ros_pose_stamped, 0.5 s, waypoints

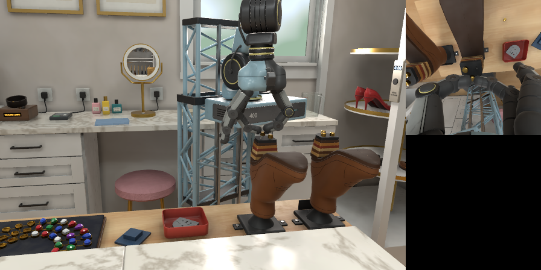R 423 -263 251, 3 5 -100, -57 -82 -6, 3, tips 0 -16 158, 30 95 176, 0 10 162, -30 94 176. Camera 987 -836 436, -80 56 -24, 57 82 1
pose: {position: {x: 0.4225, y: -0.2629, z: 0.2513}, orientation: {x: -0.953, y: 0.301, z: -0.007, w: 0.028}}
gripper: {position: 0.0033}
thumb: {thumb_x: 0.0000, thumb_y: -0.0161, thumb_z: 0.1585}
index: {index_x: 0.0303, index_y: 0.0947, index_z: 0.1757}
middle: {middle_x: 0.0000, middle_y: 0.0105, middle_z: 0.1617}
ring: {ring_x: -0.0303, ring_y: 0.0942, ring_z: 0.1764}

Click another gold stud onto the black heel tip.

pose: {position: {x: 0.4225, y: -0.2629, z: 0.2353}, orientation: {x: -0.953, y: 0.301, z: -0.007, w: 0.028}}
gripper: {position: 0.0000}
thumb: {thumb_x: 0.0000, thumb_y: -0.0033, thumb_z: 0.1504}
index: {index_x: 0.0303, index_y: 0.0952, index_z: 0.1759}
middle: {middle_x: 0.0000, middle_y: -0.0099, middle_z: 0.1482}
ring: {ring_x: -0.0303, ring_y: 0.0952, ring_z: 0.1763}
